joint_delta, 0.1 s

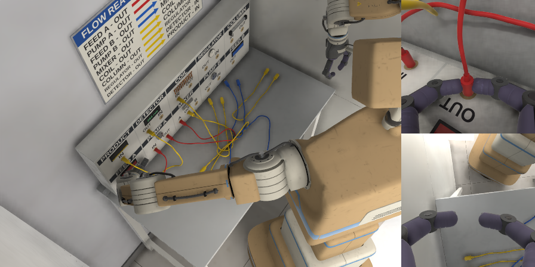R joints 109 -1 -125 71 -71 37 43, 404 -148 231, -19 -9 -98, -42 91 0, 22, tips 0 -20 130, 0 19 130. L joints 53 73 -116 63 11 18 53, 385 595 34, 60 -14 -79, -48 72 -50, 7, tips 0 11 129, 0 -12 130. Torso joints 660. Base. Camera -323 472 1390, 50 -8 -86, -31 -95 -9

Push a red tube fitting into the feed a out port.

R499498498495500502498501t500500500i500501500 L503492504478499509504493t500480486i500530475 B500500500
